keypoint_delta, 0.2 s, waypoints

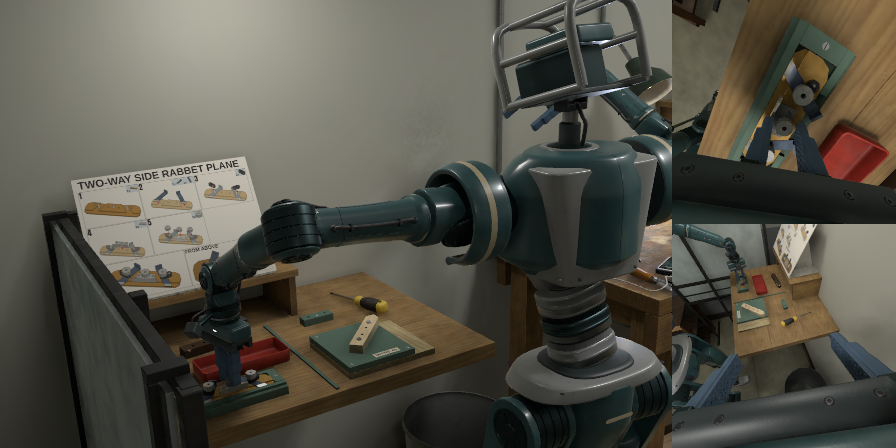R 450 259 1781, -79 58 -22, -36 -14 92, 110. L -241 665 1274, 1 100 -1, -70 1 72, 27. Base. Camera 714, -1 27 96, 100 5 0

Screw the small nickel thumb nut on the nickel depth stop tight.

R500500500 L500500499488500483512500520 B500500500
